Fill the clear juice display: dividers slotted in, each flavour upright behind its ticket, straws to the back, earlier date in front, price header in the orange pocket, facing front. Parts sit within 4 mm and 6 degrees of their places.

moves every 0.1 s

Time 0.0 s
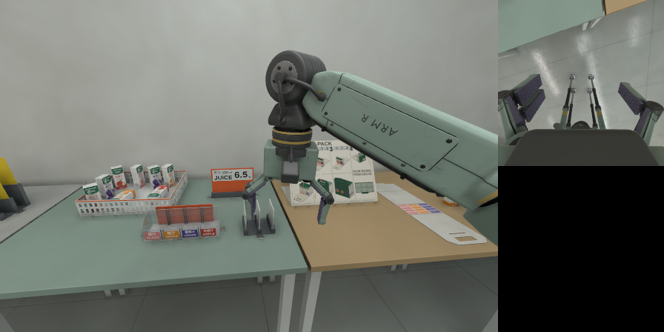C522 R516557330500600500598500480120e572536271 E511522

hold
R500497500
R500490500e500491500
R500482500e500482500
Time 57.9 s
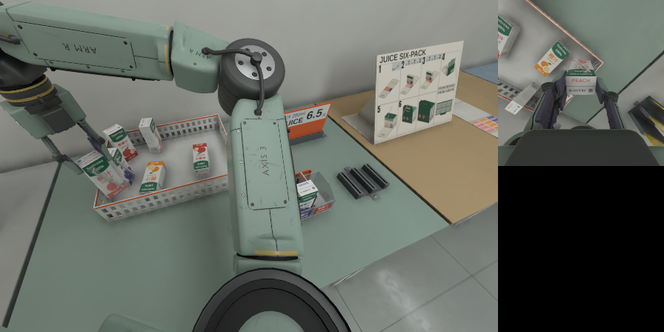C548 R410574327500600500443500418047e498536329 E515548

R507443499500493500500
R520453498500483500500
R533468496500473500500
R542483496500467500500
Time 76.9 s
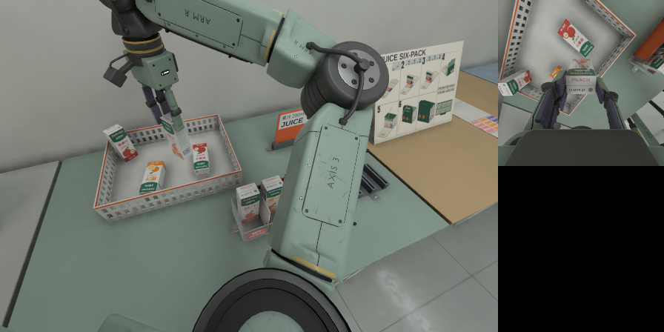C548 R453568349499600501581501442047e535535322 E515548

R542488463499475499500e539501480
R542487463499475499500
R542487463499475500500
R542488463499475500500e536508478
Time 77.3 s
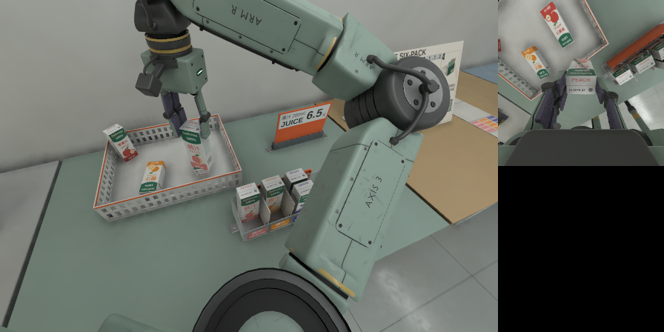C548 R470562334500600501596501474047e551538314 E515548

R541488464499476499500e537497467
R542488463499476499500e537493460
R542489462499475499500e536498459
R542493462499475500500e535502456
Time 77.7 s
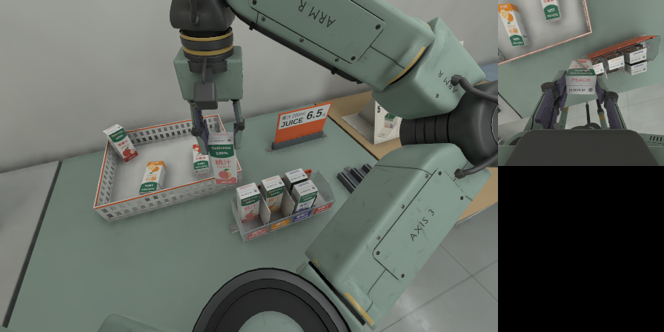C548 R487558319500600501600500508047e566537299 E515548

R540498465499476500500e534503452
R531506473499481500500e527503457
R521512481499487499500e521505467
R510510491e509503484
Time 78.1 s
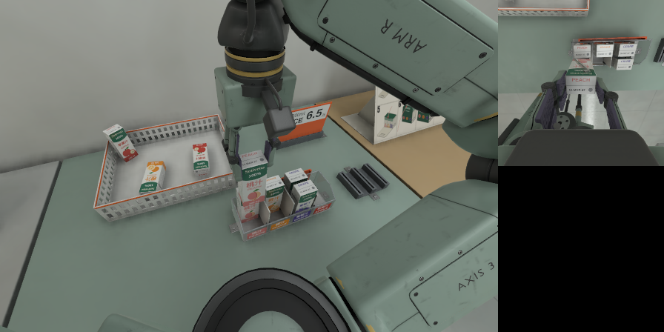C548 R500560308500600501594500534047e577539283 E515548

R503504497500498500500e504501493
hold
hold
R500508501
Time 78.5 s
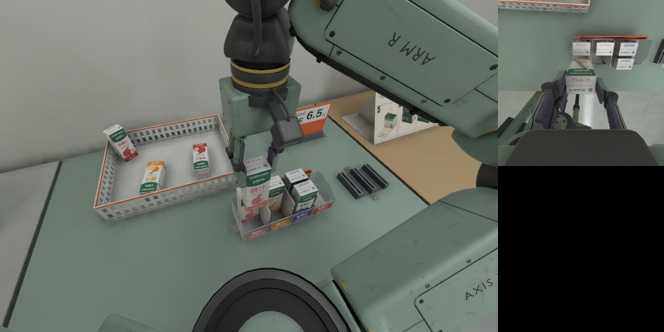C548 R501561307500600501593500536047e579539281 E515548

R500519501499500500500e505503492
R501532501e508503484
R501538500e509509488
R500542499e510517495
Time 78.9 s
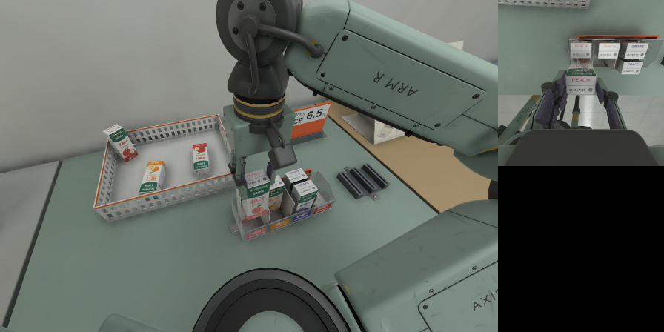C548 R501573307500600500593500536047e581542277 E515548

R500543500e509520499
R500539500e507519501
R500533500e506515500
R500524500
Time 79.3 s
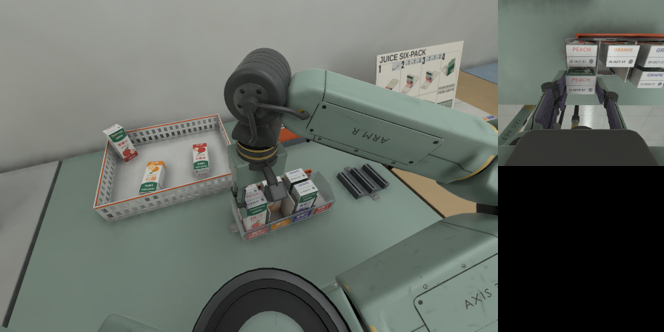C548 R501588307500600500593500536047e584549277 E515548

R500515500
R500506500
hold
hold
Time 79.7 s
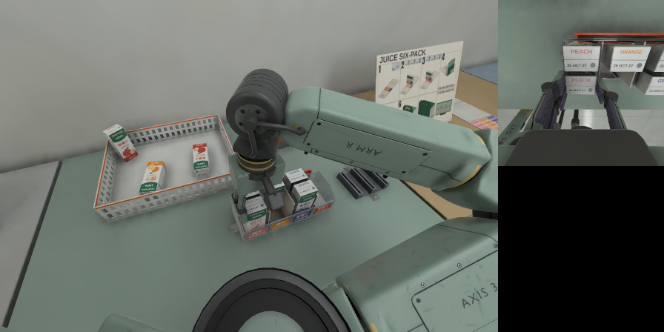C548 R501594307500600500593500536047e585551277 E515548

R500500500500500500510
R500500500500500500505
hold
hold
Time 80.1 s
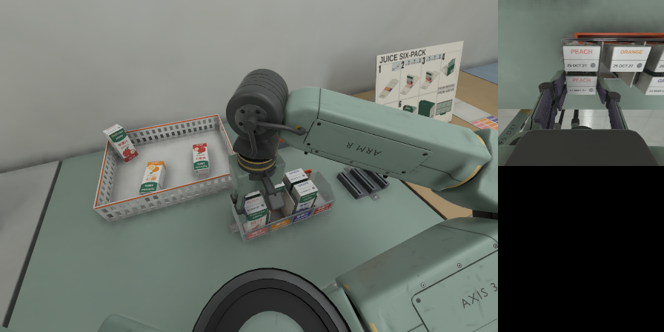C548 R501594307500600500593500536052e585551277 E515548

R500492500
R500478500
R496463502500502500500
R491452505500506500500e486468503
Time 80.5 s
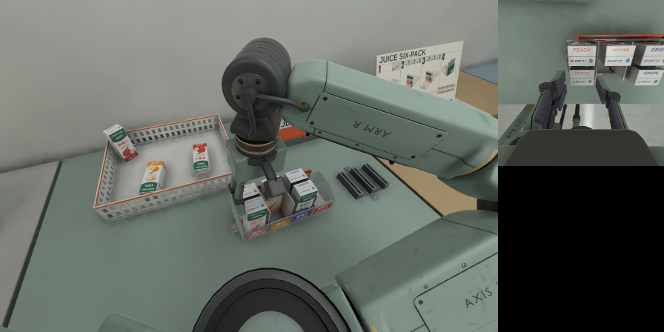C548 R500584308500600500594500534052e583547278 E515548

R482452511500512500500e479457505
R471456518500520500500e470451512
R460470525500527500500e464462530
R454485529500531500500e462479544
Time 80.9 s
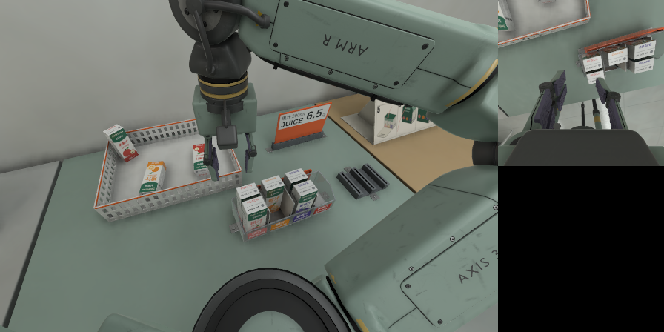C548 R487568316500600500600500504052e572530284 E515548

R451497531500533500500e460492551
R451505531501534500500e459500551
R450509532501534500503e458506550
R450510532501534501500e456511549
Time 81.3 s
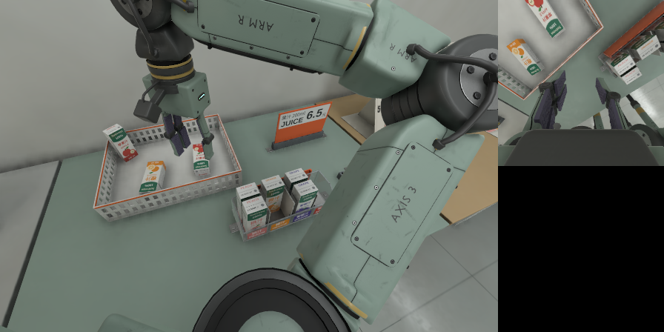C548 R467569329501600500591499458053e554528304 E515548

R450511532501534501500e454516547
R450511531501534500500e452515540
R449511531501535500500e450510532
R450511531501534501500e451512527
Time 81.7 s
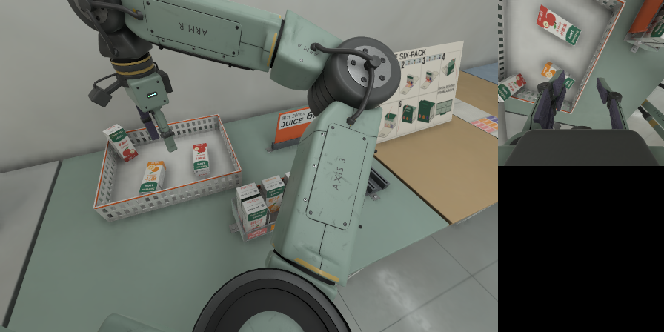C548 R447573341501600499560499420055e534533321 E515548

R450511531501534501500e451508521
R450512531501534500500e449502514
R450510531501534500500
R449510532501535501500
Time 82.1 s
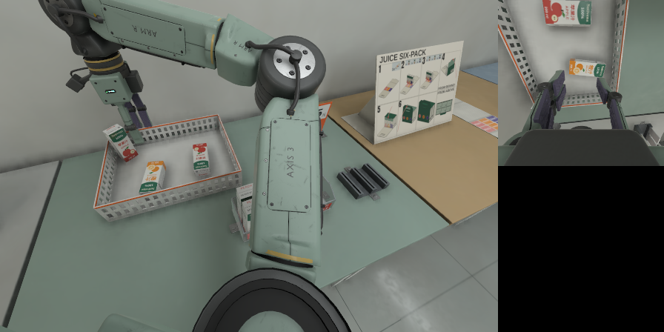C548 R426577354501600499516499401055e513535328 E515548

R450511532501534501500
R450511531502534500500
R449511532502534500500
R450511532501534500500
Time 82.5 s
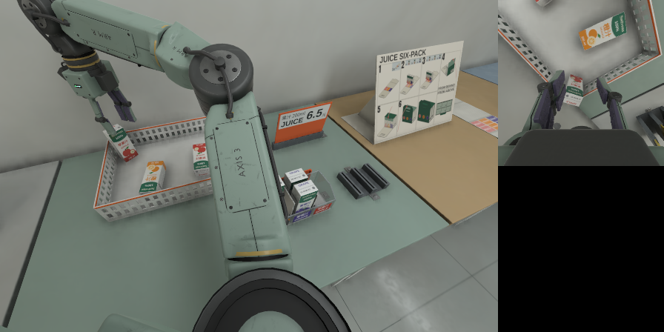C548 R406581366501600499469499405055e488537328 E515548

R456511529501530501500
R463509523502525500500
R477506514502516500500
R489503506
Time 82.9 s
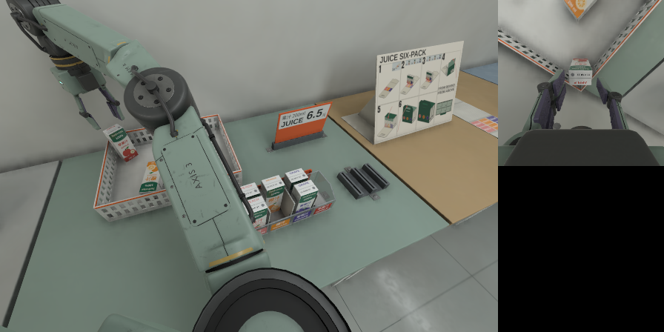C548 R393583374500600499442499419055e464544323 E515548

R498502503501502500500
hold
hold
hold
hold
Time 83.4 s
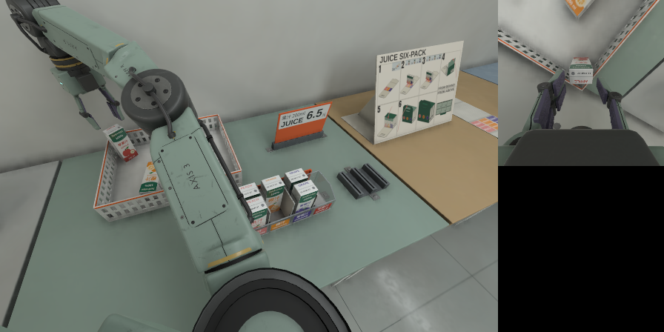C548 R393584374500600500441500419055e463544323 E515548

R501506499500500500511
R501512498500499500513
R501518499
R500519499
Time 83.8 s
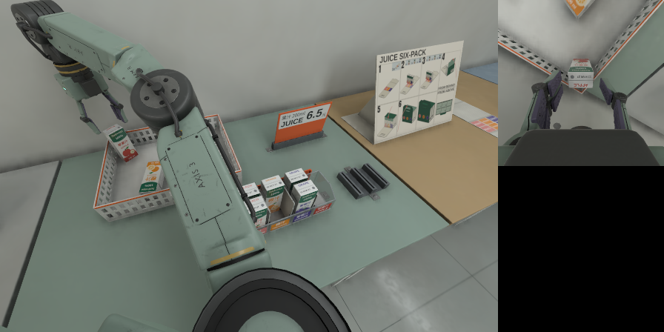C548 R393588374500600500442500418068e466545324 E515548

R500518500
R500515500
R500509500
hold
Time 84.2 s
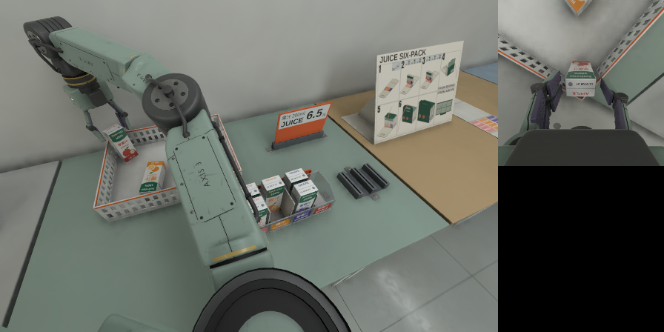C548 R393594374500600500442500419068e468547326 E515548

hold
R500500499500500500475
hold
hold
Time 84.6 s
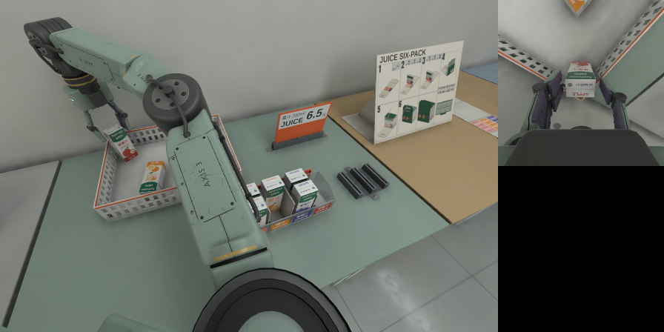C548 R393594374500600500442500419062e469547326 E515548

hold
hold
hold
hold
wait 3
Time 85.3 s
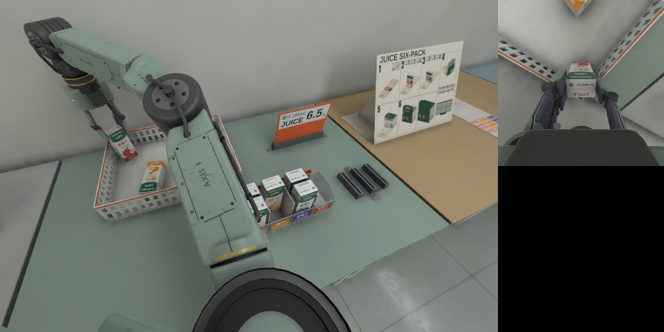C548 R393594374500600500442500419047e469547326 E515548

R503486499
R509471497500501500500
R523462493500503501500
R536463488500504500500
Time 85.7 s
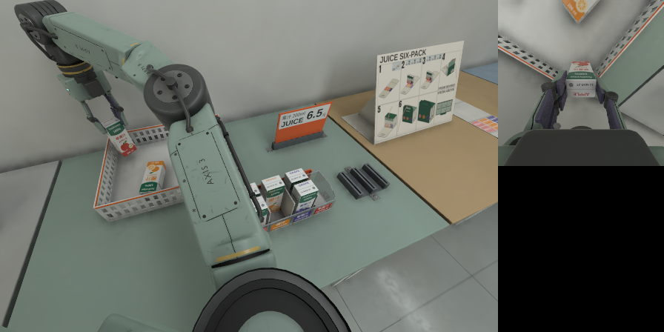C548 R397585372500600500441500420047e473542326 E515548

R547471486500505500500
R552479483500506500500e561482505
R555486482499506500500e563491504
R556490482499506499500e561500503
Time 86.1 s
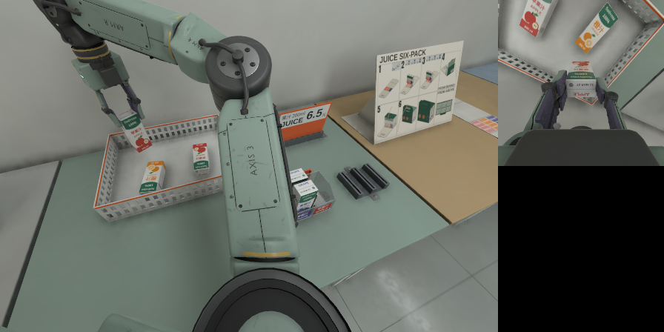C548 R418575366499600501435500424047e498535328 E515548

R556491482499506499500e558503500
R555492482499506500500
R556492482499506500500
R556492482499506499500
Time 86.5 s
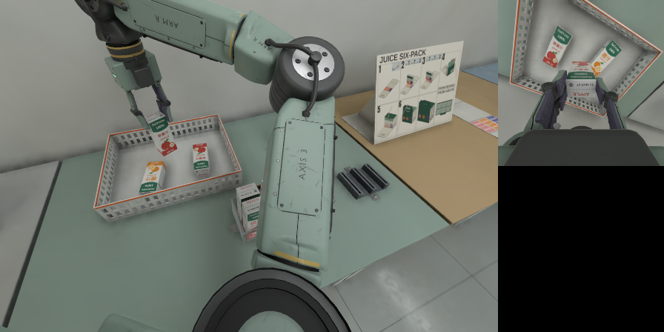C548 R440572359499600501428500430047e522534326 E515548

R557491482499506499500
R556491482499506500500
R557492482499506500500
R556492482499506499500
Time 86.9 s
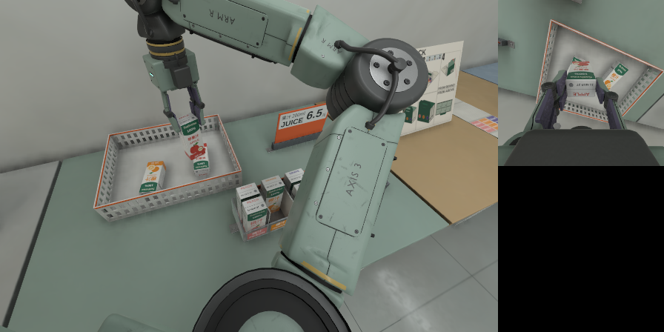C548 R463569351499600501423500437047e543533316 E515548

R556492482499506499500
R556492482499506500500
R556492481499507500500e541509467
R557491481499507500500e538504461
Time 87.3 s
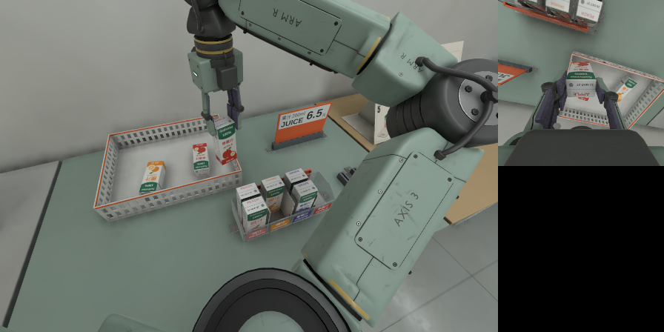C548 R486566344500600500417500444047e561534303 E515548

R555491482499506499500e534502459
R556491482499506499500e532505458
R556492482500506500500
R556492482500506500500
